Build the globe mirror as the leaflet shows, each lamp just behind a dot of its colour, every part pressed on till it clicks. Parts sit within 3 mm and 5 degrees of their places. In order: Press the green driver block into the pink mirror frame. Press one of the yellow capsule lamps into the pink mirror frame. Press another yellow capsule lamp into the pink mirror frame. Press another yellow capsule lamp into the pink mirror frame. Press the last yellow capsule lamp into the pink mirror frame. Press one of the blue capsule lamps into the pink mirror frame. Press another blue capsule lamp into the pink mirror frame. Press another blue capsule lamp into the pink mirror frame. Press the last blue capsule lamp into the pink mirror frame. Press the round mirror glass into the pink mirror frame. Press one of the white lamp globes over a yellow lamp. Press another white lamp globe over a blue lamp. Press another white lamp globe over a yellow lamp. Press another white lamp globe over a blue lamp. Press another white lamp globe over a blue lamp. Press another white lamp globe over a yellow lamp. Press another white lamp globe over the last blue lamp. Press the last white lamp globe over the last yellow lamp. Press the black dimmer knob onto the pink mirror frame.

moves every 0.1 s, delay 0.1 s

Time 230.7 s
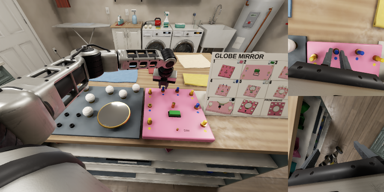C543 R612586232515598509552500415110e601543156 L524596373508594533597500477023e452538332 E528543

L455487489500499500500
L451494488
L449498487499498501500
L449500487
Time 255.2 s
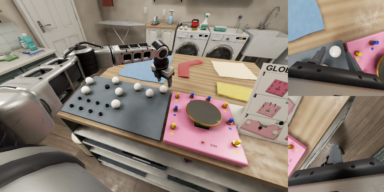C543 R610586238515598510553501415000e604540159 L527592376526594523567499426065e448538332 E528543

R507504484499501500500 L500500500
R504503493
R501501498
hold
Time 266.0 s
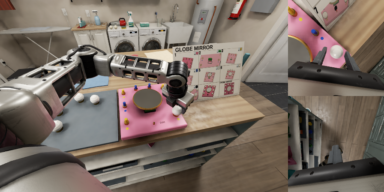C543 R612586232515598509552500415000e601542156 L534591331526594522566499425057e448538332 E528543

L454489511500500500508e453492494
L449497512e448495489
L449499511e448496485
L449501511e448497480
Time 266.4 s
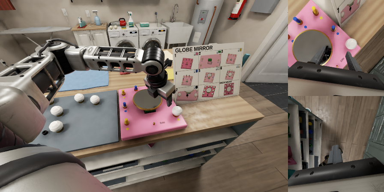C543 R612587232515598509552500415000e601542155 L515585336527594522566499425065e429535329 E528543

Re500501499 L449500512
L449500512
L449501511500500501500
L449500512
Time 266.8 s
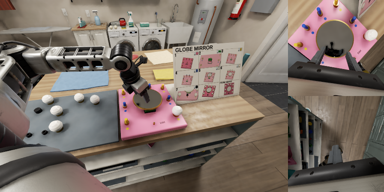C543 R612586232515598509552500415000e601542155 L489584342526594522566499425065e401533316 E528543

L449500512
L449501512
L449501512
L449500512
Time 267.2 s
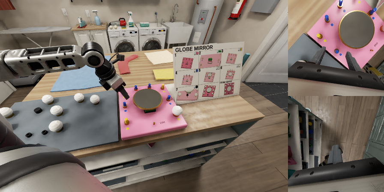C543 R612586232515598509552500415000e601542155 L466585347526594522566500425065e387531300 E528543

L449500511
L450501511
L451502512e488499476
L458508510e492502483
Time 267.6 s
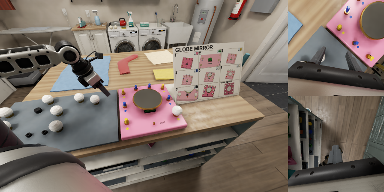C543 R612586232515598509552500415000e601542156 L444585353526594523566500425065e380529287 E528543

L468513507
L481515504
L492514502
L498508501
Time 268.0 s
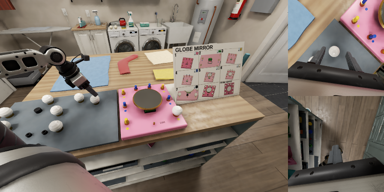C543 R612586232515598509552500415000e601542155 L432590355526594522566500425065e378529283 E528543

hold
L500500500
hold
L500502500
L500510499500499500500
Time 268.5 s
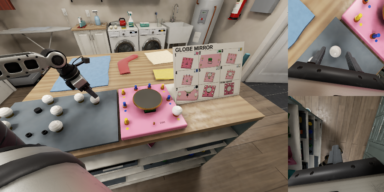C543 R612586232515598509552500415000e601542155 L432592355526594522566500425065e378529283 E528543

L500518499
L500522499
L500523499
L500517499
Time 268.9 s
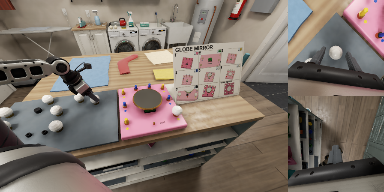C543 R612586232515598509552500415000e601542155 L432600355526594523566500425065e379529284 E528543

L500510500
L500505500
hold
hold
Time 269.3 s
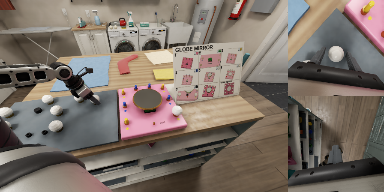C543 R612586232515598509552500415000e601542155 L432604355526594523566500425065e379529286 E528543

L500500500500500500460
L500500500500500500460
L500500500500500500460
L500500500500500500490
L500500500500500500490
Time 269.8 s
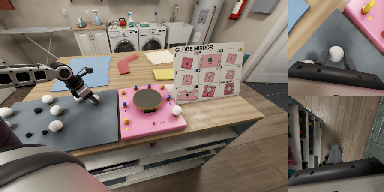C543 R612586232515598509552500415000e601542155 L432604355526594523566500425045e379529286 E528543

L500500500500500500490
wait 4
L501490500
L505479500
L516471500
L529468500
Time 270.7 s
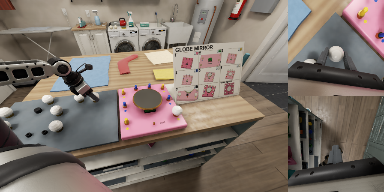C543 R612586232515598509552500415000e601542156 L433598355526594523566500425045e379529285 E528543

L540472500
L547479501
L551486501
L552491501
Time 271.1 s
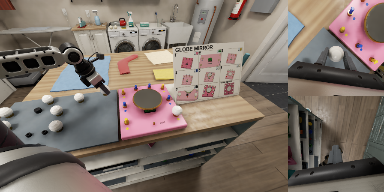C543 R612586232515598509552500415000e601542156 L452586355526594523566500425045e383530293 E528543

L552494501
L553496500e530502537
L553498500e534500536
L553499501e538501534
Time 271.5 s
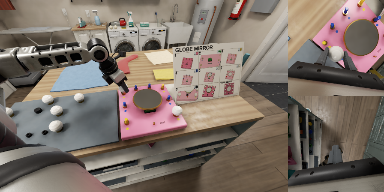C543 R612587232515598509552500415000e601542155 L478584355525594523566500425045e399532313 E528543

L553500501e540501531
L553499501
L553500500
L553500500
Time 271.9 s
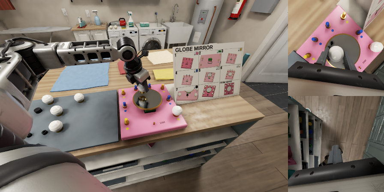C543 R612586232515598509552500415000e601542155 L499584355525594522566500425045e413532323 E528543

L553501500
L552503501
L545506501
L536509500
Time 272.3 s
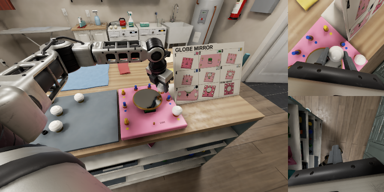C543 R612586232515598509552500415000e601542155 L523585355525594522566500425045e435534331 E528543

L523511500
L511511500e512501501
L503507500
L500502500
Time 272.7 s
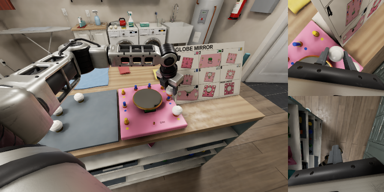C543 R612586232515598509552500415000e601542156 L531589355526594523566500425045e446535332 E528543

hold
hold
L500505500
L500511501
L500512501
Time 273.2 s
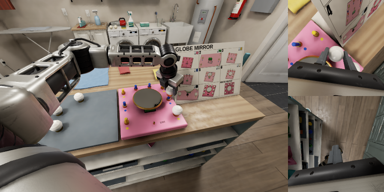C543 R612586232515598509552500415000e601542156 L531591355526594523566500425045e446536332 E528543

L500511500
L500509500
L500507500
L500505500
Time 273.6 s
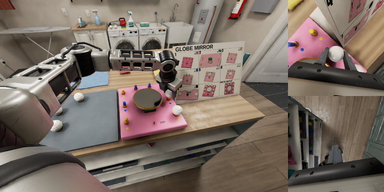C543 R612586232515598509552500415000e601542156 L531595355526594523566500425045e446538332 E528543

L500503500
L500502500
L500502500
L500502500
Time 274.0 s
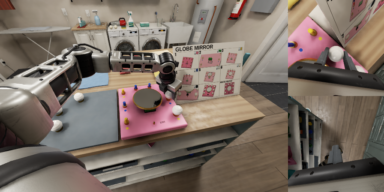C543 R612586232515598509552500415000e601542156 L531597355526594523566500425045e446538332 E528543

hold
hold
hold
L500504500
L500508500
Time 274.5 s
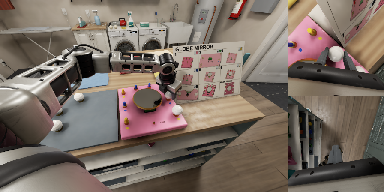C543 R612586232515598509552500415000e601542156 L531597355526594523566500425045e446539332 E528543

L500509500
L500510500
L500512500
L499514500
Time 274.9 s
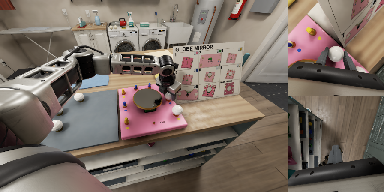C543 R612586232515598510552500415000e601542156 L532599356526594523566500425045e446540332 E528543

L499514499
hold
hold
L500507500
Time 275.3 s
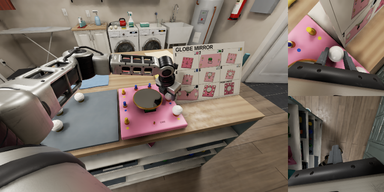C543 R612586232515598510552500415000e601542156 L532599356527593524567500425045e446540332 E528543

L500502500
L500500500
L501500500499500500512
hold
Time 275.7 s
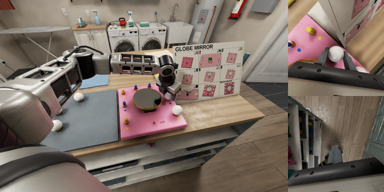C543 R612586232515598509552500415000e601542156 L531599355526594523567500425045e446540332 E528543

hold
hold
L499498500
L499490500
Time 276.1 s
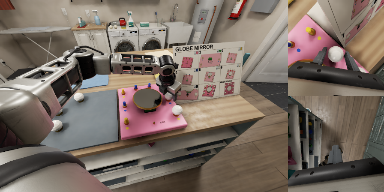C543 R612586232515598509552500415000e601542156 L531599355526594522567499425057e446540332 E528543

L496481500
L485474500
L472472501500499500500e472485498
L459481501500498500500e462487495
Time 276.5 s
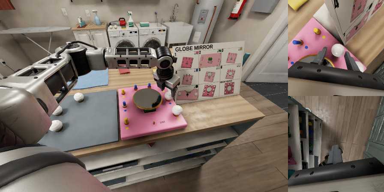C543 R612586232515598509552500415000e601542155 L525589355526594523567499426057e439536332 E528543

L451494501500496500508
L447500501500495501500
L447500502500495501500
L447501501499496500500
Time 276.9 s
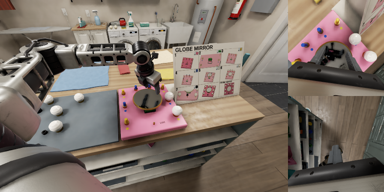C543 R612586232515598509552500415000e601542155 L505587356524594525571500430065e424534328 E528543

L447501501499496500500
L448500501500495500500
L448500501500495500500
L448500501500495501500
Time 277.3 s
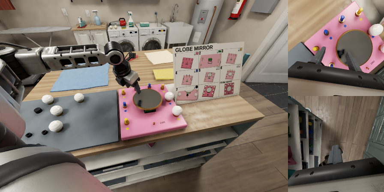C543 R612586232515598509552500415000e601542155 L481587357523594526576499435065e404533317 E528543

L447501502500495501500
L447500502500495500500
L448500501500495500500
L448500501500495501500
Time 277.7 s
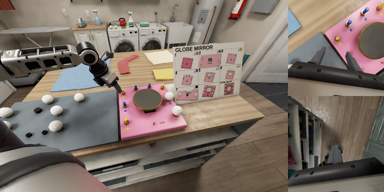C543 R612586232515598509552500415000e601542155 L455587358520594528581500442065e386531299 E528543

L447500501499495501500
L447500501499495500500e483497468
L447501502500495500500e486500470
L448500502500495500500
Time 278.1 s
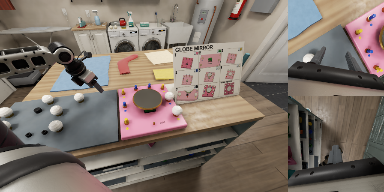C543 R612586232515598509552500415000e601542155 L434587358518594529585500447065e380529288 E528543

L449501501500496500500
L455504501500497500500
L464507501500498501500
L477510500500499501500
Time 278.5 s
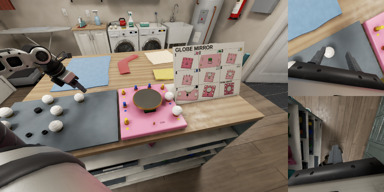C543 R612586232515598509552500415000e601542156 L411588359517594530588500452065e376528276 E528543

L489511500
L496507500
hold
hold
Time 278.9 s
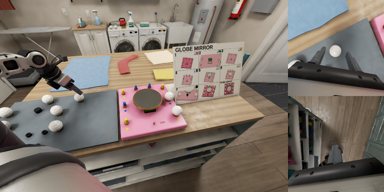C543 R612586232515598509552500415000e601542155 L408591359516594530588500452065e376528275 E528543

hold
L501509500
L501519500
L501524500
L500523500
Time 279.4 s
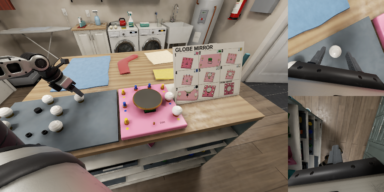C543 R612586232515598509552500415000e601542156 L408596359516594530588500452065e376528276 E528543

L500517500
L500510500
L500505500
L500502500
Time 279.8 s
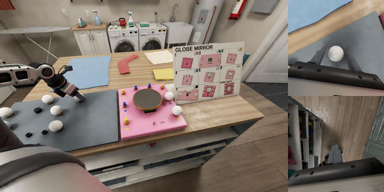C543 R612586232515598509552500415000e601542155 L409604359516594530588500452065e377528279 E528543

hold
hold
L500500500500500500460
L500500500500500500460
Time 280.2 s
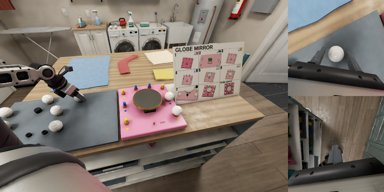C543 R612586232515598509552500415000e601542155 L409604359516594530588500452060e377528279 E528543

L500500500500500500460
L500500500500500500490
L500500500500500500490
L500500500500500500490
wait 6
L501490501e499503498
L504480501e499503496
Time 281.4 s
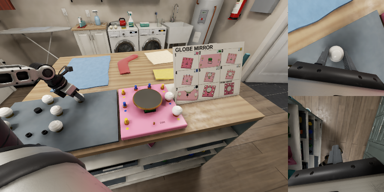C543 R612586232515598509552500415000e601542155 L409602359516594530588500452044e377528278 E528543

L514472502500501500500
L526468505500503500500
L537472507500507500500
L545480508500511500500
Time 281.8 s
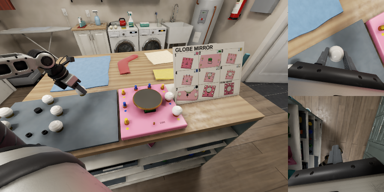C543 R612586232515598509552500415000e601542156 L419590361518594529585500448044e377529281 E528543

L549486509500514500500
L551490510500515500500
L551493510500514500500
L551495509500514499500
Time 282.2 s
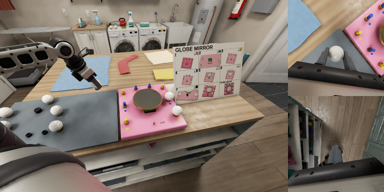C543 R612586232515598509552500415000e601542155 L442585365523594525572500431044e384530295 E528543

L551498509500515499500
L551499509500514500500
L552500509500514500500
L551500509500514500500e531500532
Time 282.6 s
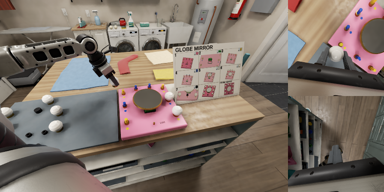C543 R612586232515598509552500415000e601542155 L462584368528594519557500418044e392532307 E528543

L551500509500515500500e534499530
L551499509501515499500e536499528
L551500509501514499500e540502526
L551499509501514500500e543502524
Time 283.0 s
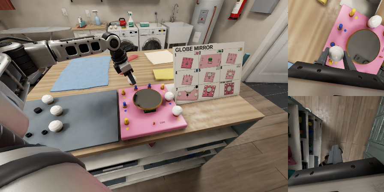C543 R612586232515598509552500415000e601542155 L485584372532594512537500407044e408531320 E528543

L551500508500514500500
L550500509500514500500
L550501509501514500500
L549502508501513500500
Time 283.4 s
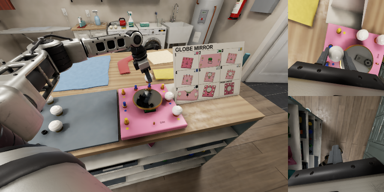C543 R612586232515598509552500415000e601542155 L511584376534594504513500401044e434533331 E528543

L542506507500509500500
L533510507500505499500
L521512505501502499500
L510511503
